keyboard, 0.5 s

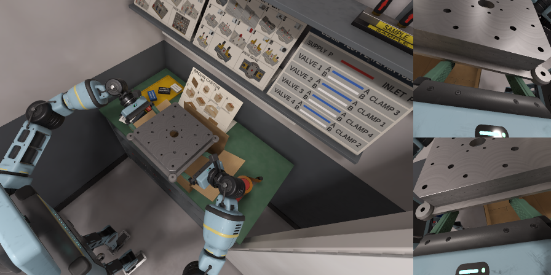R 26 738 300, -62 51 59, 69 1 72, 110. L -158 740 463, 67 51 -54, -63 1 -78, 110. Base. Camera 2038, 10 87 49, 99 -11 0

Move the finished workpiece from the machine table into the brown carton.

B 0 0 1.2
